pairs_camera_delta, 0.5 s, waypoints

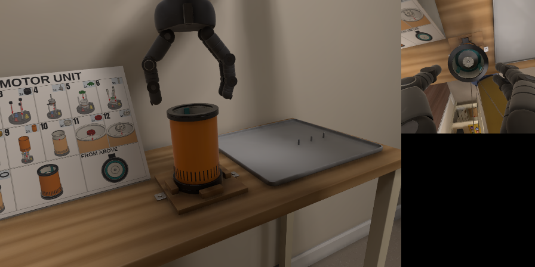R -19 -84 524, 7 94 32, 98 -12 15, 118, tips 0 -71 176, 15 70 178, -15 70 178. Base. Camera 307, -7 -94 -32

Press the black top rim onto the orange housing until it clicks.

position x=+5 y=-68 z=-49 rotation rx=+0.0 ry=+0.0 rz=-0.3 grip=+1 thumb thumb_x=+0 thumb_y=-1 thumb_z=+0 index index_x=+0 index_y=+1 index_z=+0 middle middle_x=+0 middle_y=+0 middle_z=+0 | base forward=+0 left=+0 turn_left=+0.0
